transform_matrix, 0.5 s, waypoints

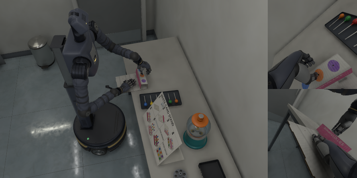R 318 54 712, 22 29 -93, 54 76 36, 30, tips 55 104 74, 27 144 97, 4 154 102, -18 145 97, -40 122 86. L 477 132 839, -14 -3 -99, -96 -23 14, 28, tips 15 -26 124, 21 -69 125, 4 -70 125, -13 -70 122, -28 -72 110. Base. Camera 539 -1342 2453, -7 63 -78, 100 4 -6
right matrix: -0.814 0.539 0.216 0.318 0.581 0.760 0.290 0.054 -0.008 0.362 -0.932 0.712; gripper: 0.030; thumb: 0.055 0.104 0.074; index: 0.027 0.144 0.097; middle: 0.004 0.154 0.102; ring: -0.018 0.145 0.097; little: -0.040 0.122 0.086
left matrix: 0.232 -0.963 -0.139 0.477 -0.973 -0.230 -0.031 0.132 -0.002 0.142 -0.990 0.839; gripper: 0.028; thumb: 0.015 -0.026 0.124; index: 0.021 -0.069 0.125; middle: 0.004 -0.070 0.125; ring: -0.013 -0.070 0.122; little: -0.028 -0.072 0.110
base: 0.000 0.000 0.000

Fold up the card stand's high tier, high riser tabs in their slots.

right matrix: -0.816 0.556 0.160 0.315 0.578 0.785 0.223 0.048 -0.002 0.275 -0.961 0.695; gripper: 0.015; index: 0.027 0.138 0.103; middle: 0.005 0.130 0.121; ring: -0.018 0.143 0.099; little: -0.040 0.123 0.085
left matrix: 0.232 -0.962 -0.141 0.478 -0.973 -0.230 -0.027 0.133 -0.006 0.143 -0.990 0.831; gripper: 0.030; thumb: 0.014 -0.024 0.125; middle: 0.004 -0.071 0.125; ring: -0.013 -0.070 0.121; little: -0.028 -0.072 0.109
